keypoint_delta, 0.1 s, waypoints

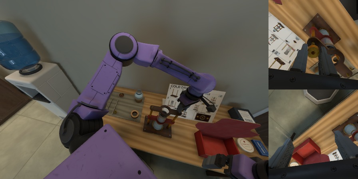R 274 378 -19, 0 100 0, -73 0 68, 94. L 277 461 266, 0 100 0, -94 0 -35, 27. Base. Head 43 48. Camera 793, 0 74 67, 100 0 0

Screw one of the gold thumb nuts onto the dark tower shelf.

R500500500 L501518498504500502495500498 E498500
